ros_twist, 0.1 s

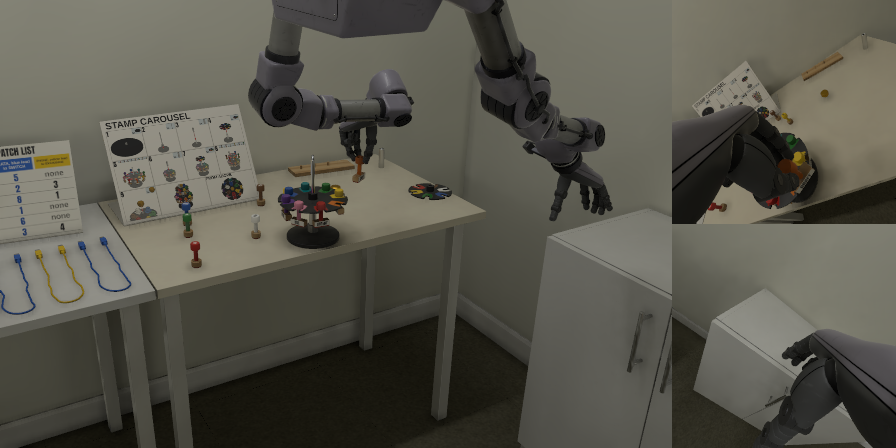R 604 17 991, 0 0 -100, 100 0 0, 96, tips 15 -12 123, 26 105 124, 5 106 125, -16 106 122, -40 102 103. L 304 454 1040, -1 0 -100, 18 -98 0, 17, tips 15 -28 125, 22 -59 126, 5 -62 126, -12 -42 58, -28 -40 53. Base. Camera -594 -994 1608, 45 79 -41, 87 -49 1

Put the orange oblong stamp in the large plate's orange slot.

right_twist: {linear: {x: 0.000, y: 0.000, z: 0.000}, angular: {x: 0.00, y: 0.00, z: 0.00}}
right_gripper: {position: 0.096}
right_thumb: {thumb_x: 0.000, thumb_y: 0.000, thumb_z: 0.000}
right_index: {index_x: 0.000, index_y: 0.000, index_z: 0.000}
right_middle: {middle_x: 0.000, middle_y: 0.000, middle_z: 0.000}
right_ring: {ring_x: 0.000, ring_y: 0.000, ring_z: 0.000}
right_little: {little_x: 0.000, little_y: 0.000, little_z: 0.000}
left_twist: {linear: {x: -0.048, y: -0.035, z: -0.199}, angular: {x: 0.00, y: 0.00, z: 0.00}}
left_gripper: {position: 0.002}
left_thumb: {thumb_x: 0.000, thumb_y: 0.000, thumb_z: 0.000}
left_index: {index_x: 0.000, index_y: 0.000, index_z: 0.000}
left_middle: {middle_x: 0.000, middle_y: 0.000, middle_z: 0.000}
left_ring: {ring_x: 0.000, ring_y: 0.000, ring_z: 0.000}
left_little: {little_x: 0.000, little_y: 0.000, little_z: 0.000}
cmd_vel: {linear: {x: 0.000, y: 0.000}, angular: {z: 0.00}}
